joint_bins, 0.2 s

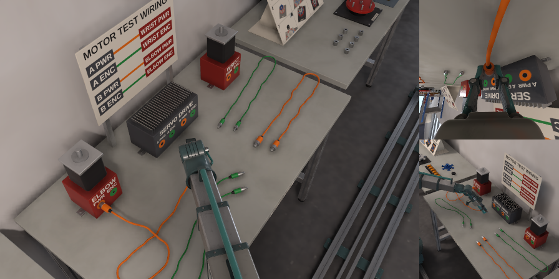R joints 40 81 107 99 -7 -44 11, 651 -526 59, 42 -46 -79, 74 67 0, 19. Torso joints 648. Base. Camera 111 112 1152, 37 -51 -77, -81 -58 0

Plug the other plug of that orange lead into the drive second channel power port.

144 130 139 139 182 115 39 0 128 128 128 128
